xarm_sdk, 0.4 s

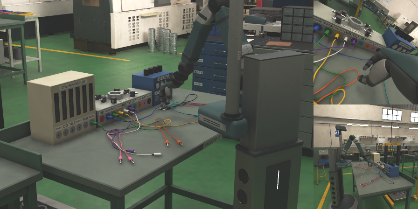R 503 127 85, -1 19 -98, 100 -2 -2, 10, tips 15 29 124, 15 65 125, 6 44 74. Base. Camera -1449 1367 767, 82 -50 -28, -52 -85 0
arm.set_servo_cartesian([503.0, 126.8, 84.9, -179.1, -10.8, 88.5])
arm.set_gripper_position(90)
arm.move_thumb(14.9, 29.0, 124.2)
arm.move_index(15.3, 64.5, 125.0)
arm.move_middle(6.3, 43.8, 74.2)
base.move(0.0, 0.0, 0.0)

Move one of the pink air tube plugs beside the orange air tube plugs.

arm.set_servo_cartesian([473.8, 227.6, 84.6, -180.9, -9.8, 103.7])
arm.set_gripper_position(93)
arm.move_thumb(15.0, 28.9, 124.2)
arm.move_index(15.1, 65.0, 125.0)
arm.move_middle(6.3, 43.8, 73.5)
